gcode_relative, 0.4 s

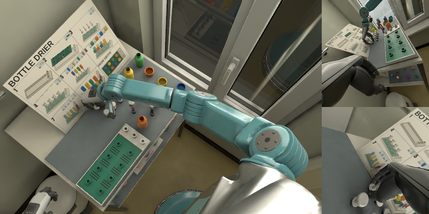R 632 -202 22, 0 0 -100, 94 35 0, 21, tips 15 26 124, 21 62 126, 4 62 126. L 521 165 83, 0 0 -100, -44 90 0, 30, tips 15 -24 125, 21 -69 126, 4 -69 125. Base. Camera 216 -3 1035, 18 -31 -93, -85 -53 1

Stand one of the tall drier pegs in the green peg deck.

T1 G91 G1 X0.3 Y0.1 Z6.7 A0.0 B0.0 C0.0 S6.0
T1 M100 (thumb) 0.0 2.0 -0.8
T1 M100 (index) 0.1 1.6 -0.8
T1 M100 (middle) -0.5 0.1 -0.7
T2 G91 G1 X0.0 Y0.0 Z0.0 A0.0 B0.0 C0.0 S30.2
